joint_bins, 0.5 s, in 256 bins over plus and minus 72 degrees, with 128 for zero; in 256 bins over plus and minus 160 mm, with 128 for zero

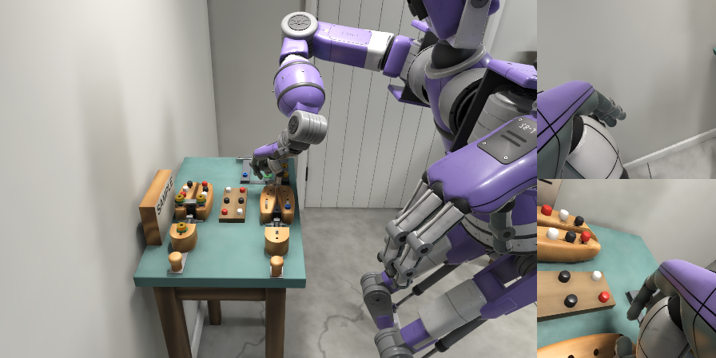R joints 132 24 -123 124 -121 95 -32, 453 -119 55, 4 -4 -100, 71 -70 6, 11, tips 18 28 107, 18 66 108, 6 43 74, -10 40 66. L joints 130 120 -53 128 102 -93 21, 269 441 332, 0 0 -100, -98 -18 0, 96, tips 15 12 123, 21 -106 124, 4 -106 125, -13 -107 122. Torso joints 365. Base. Camera 438 709 573, 1 -85 -52, -100 -1 0

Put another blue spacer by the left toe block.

126 153 123 116 111 112 102 30 128 128 128 128 128 128 128 128 128 128 128 128 129 128 127 128 128 128 128 255 128 128 128 128 128 128 128 128 128 128 128 128 128 128 128 128
